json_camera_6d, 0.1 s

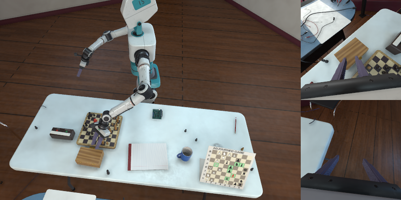R -668 -270 1865, -50 54 68, 2 -77 63, 96. L -391 321 1393, -41 83 38, -73 -55 41, 35. Base. Camera 2173, 4 -63 -77
{"right": {"position": [-0.668, -0.270, 1.865], "rotation": [-0.865, -0.334, -0.375, 0.024, -0.773, 0.634], "gripper": 0.096}, "left": {"position": [-0.391, 0.321, 1.393], "rotation": [-0.551, 0.110, -0.827, -0.729, -0.545, 0.414], "gripper": 0.035}, "base": [0.000, 0.000, 0.000]}

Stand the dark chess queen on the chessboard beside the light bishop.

{"right": {"position": [-0.668, -0.270, 1.865], "rotation": [-0.865, -0.334, -0.375, 0.024, -0.773, 0.634], "gripper": 0.096}, "left": {"position": [-0.362, 0.352, 1.363], "rotation": [-0.488, 0.154, -0.859, -0.794, -0.488, 0.363], "gripper": 0.035}, "base": [0.000, 0.000, 0.000]}
